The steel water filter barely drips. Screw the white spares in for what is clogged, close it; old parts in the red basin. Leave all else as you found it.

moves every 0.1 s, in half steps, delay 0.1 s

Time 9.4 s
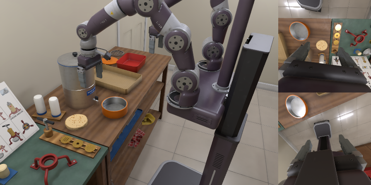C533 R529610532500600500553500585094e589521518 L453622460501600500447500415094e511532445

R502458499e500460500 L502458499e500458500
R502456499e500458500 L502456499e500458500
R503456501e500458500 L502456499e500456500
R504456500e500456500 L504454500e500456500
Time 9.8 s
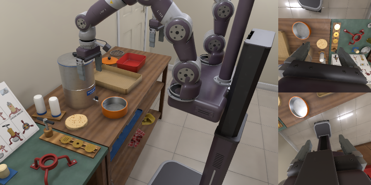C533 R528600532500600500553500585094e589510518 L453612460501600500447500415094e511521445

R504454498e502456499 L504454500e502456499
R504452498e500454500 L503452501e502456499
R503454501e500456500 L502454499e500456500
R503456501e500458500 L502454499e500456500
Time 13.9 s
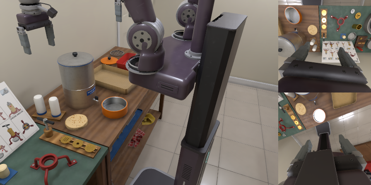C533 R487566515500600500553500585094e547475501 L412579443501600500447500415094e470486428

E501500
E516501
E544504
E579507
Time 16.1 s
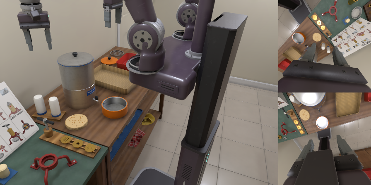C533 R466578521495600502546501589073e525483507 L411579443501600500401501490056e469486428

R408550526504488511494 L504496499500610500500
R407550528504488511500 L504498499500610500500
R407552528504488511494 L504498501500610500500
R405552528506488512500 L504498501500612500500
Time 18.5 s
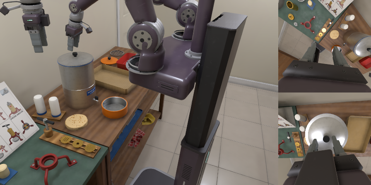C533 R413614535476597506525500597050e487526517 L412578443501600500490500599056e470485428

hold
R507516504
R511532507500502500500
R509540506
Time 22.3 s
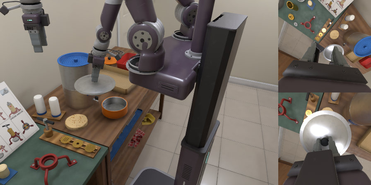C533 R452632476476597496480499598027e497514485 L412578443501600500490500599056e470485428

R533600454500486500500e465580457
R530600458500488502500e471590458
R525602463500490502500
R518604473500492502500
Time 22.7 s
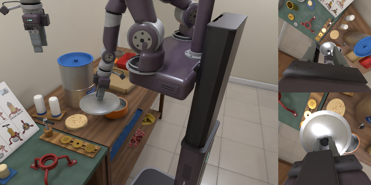C533 R459656466477597493470500595027e489535475 L412578443501600500490500599056e470486428

R514608483500494500500
R508608492
R504604499
R504588501
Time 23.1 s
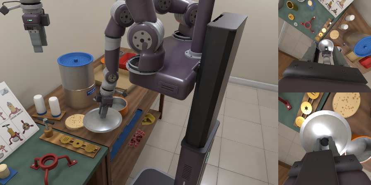C533 R460680463478597493467500594027e488558473 L412578443501600500490500599056e470486428

R502566500
R502542500
R504526501
R502518500
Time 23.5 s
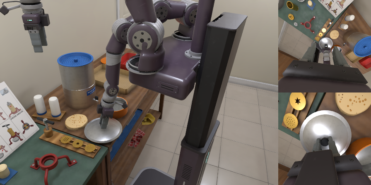C533 R460692463477597492467500594027e489569473 L412578443501600500490500599056e470486428

R502516500
hold
hold
hold
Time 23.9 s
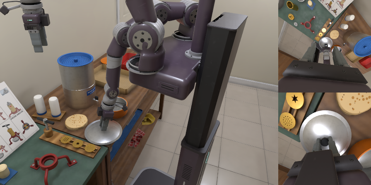C533 R461695463477597492467500594027e490571473 L412578443501600500490500599056e470486428

R502498500
hold
hold
hold
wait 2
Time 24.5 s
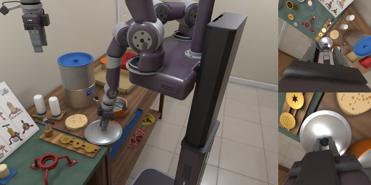C533 R461695463477597492467500594027e490571473 L412578443501600500490500599056e470486428

hold
hold
R502498500500500500519
hold
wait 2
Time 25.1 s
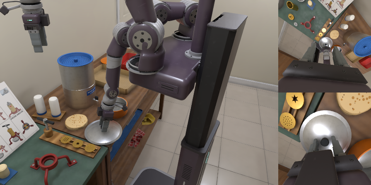C533 R460695463477597492467500594046e490571473 L412578443501600500490500599056e470486428

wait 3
R504494501
R504476501
R502452500
R502426500
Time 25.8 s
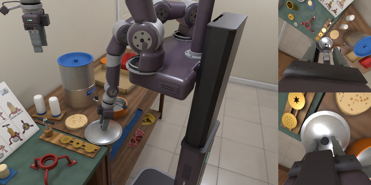C533 R461690463477597492467500594046e489566473 L412578443501600500490500599056e470486428

R504404501
R504392501
R504392501
R502390500
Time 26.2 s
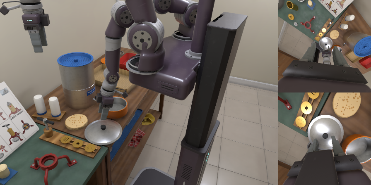C533 R461669463477597492467500594046e489544473 L412578443501600500490500599056e470486428

R503390503
R503390503
R504392501
R502392502
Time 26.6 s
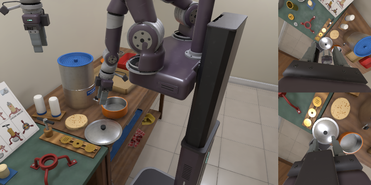C533 R461648463477597492467500594046e492528474 L412578443501600500490500599056e470486428

R498392510500502500500e544414522 Le498500502
R488398526500508500500e542426532
R478408544500512498500e534438541
R463426563500518498500
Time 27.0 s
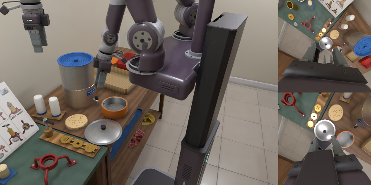C533 R458625468476597493471500596046e503506481 L412578443501600500490500599056e470486428

R451448579500524500500
R447470590502526500500
R443486596502526500497
R443494596500526500497
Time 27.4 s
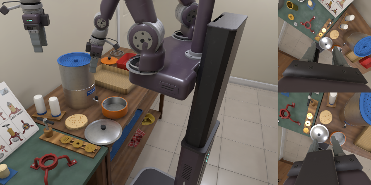C533 R446617485476597497488500599043e501504492 L412578443501600500490500599056e470486428

R443496596500524500500
R443496596502524500500
R443496596502522500500
R443498596502522500500
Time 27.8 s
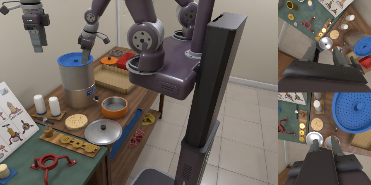C533 R435617502476597500503501600043e497508499 L412578443501600500490500599056e470486428

R445498596502520500500
R443496596502518502500
R443498596502518502500
R446504592502516500500
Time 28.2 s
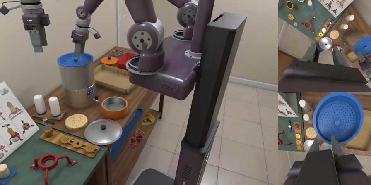C533 R421617525477597504518500598043e490519512 L412578443501600500490500599056e470486428

R453514581502514500500
R469526554502510502500
R487532528
R496522509
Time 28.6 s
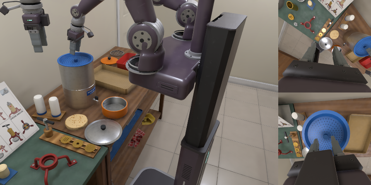C533 R414621536477597506525500597043e487529517 L412578443501600500490500599056e471486428

R502510502
hold
hold
hold
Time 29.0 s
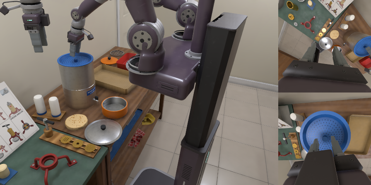C533 R414623537476597506525500597043e486532518 L412578443501600500490500599056e471486428

hold
R502514498
R503530497
R502538498
R502534500
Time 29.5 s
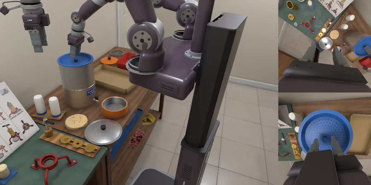C533 R414629536477597506525500597043e485536518 L412578443501600500490500599056e471486428

R504522501
R504510501500500500475
R504498501
R502492498
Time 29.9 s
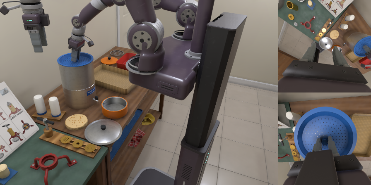C533 R414632536477597506525500597021e484538518 L412578443501600500490500599056e471486428

R502490498
R504488501
R504488501500500502495
R504486501
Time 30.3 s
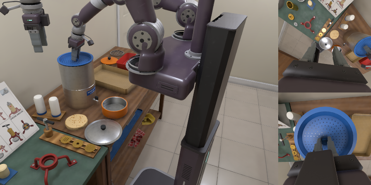C533 R414630536476597506525500597021e485537518 L412578443501600500490500599056e471486428

R504476501500500500500
R504470499
R502476498
hold
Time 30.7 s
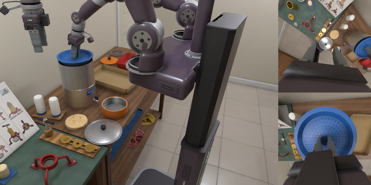C533 R414626536477597506525500597021e485533517 L412578443501600500490500599056e471486428

hold
R504498501
R504492501
R504470501
R509448504
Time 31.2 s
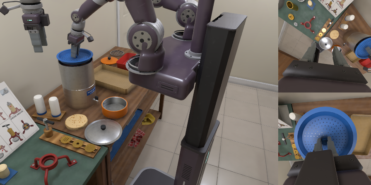C533 R414625536477597506525500597021e486532517 L412578443501600500490500599056e471486428

R537448517500504500500
R569460532500510500500
R589478543498514500500
R598490547498516498500
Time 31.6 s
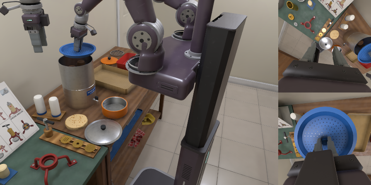C533 R423616541476597508529500596021e493518520 L412578443501600500490500599056e470486428

R600498547500516498500
R600500547500518498500
R600500546500518498500
R600500546500520498500
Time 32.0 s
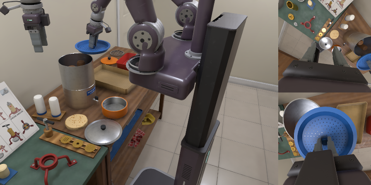C533 R443615551477597510541500591021e503509525 L412578443501600500490500599056e470486428

R602500548500522500500
R602500548500522500500
R602500548500524498500
R600500547500524498500
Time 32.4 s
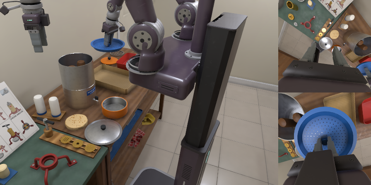C533 R463615561479597513554500584021e513503531 L412578443501600500490500599056e470486428

R595500544500524498500
R587500540500522498500
R567500530500518498500
R545498520500512500500
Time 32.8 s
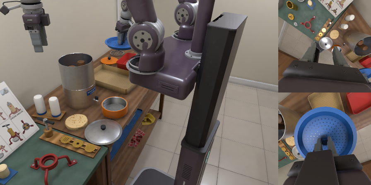C533 R482615570482597517567500574021e521500535 L412578443501600500490500599056e470486428

R523500509500506500500
hold
R502498498
hold
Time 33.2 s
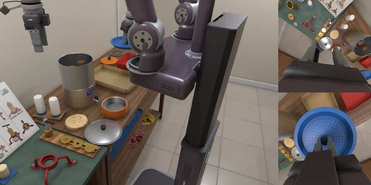C533 R486616572482597517570500571021e522500536 L412578443501600500490500599056e470486428

hold
hold
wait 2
R500500500
hold
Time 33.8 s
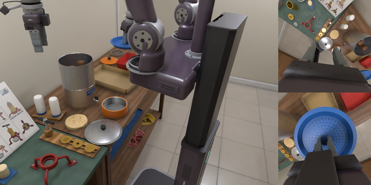C533 R486616572482597517570500571021e522500536 L412578443501600500490500599056e470486428

R502498498
hold
B499500496
B496499484
B492498466
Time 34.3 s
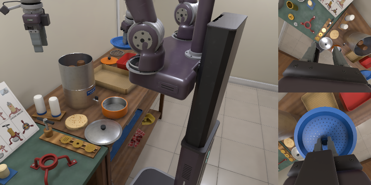C533 R486616572482597517570500571021e522500536 L412578443501600500490500599056e470486428

B488497450
B485497439
B484497433
B484497433
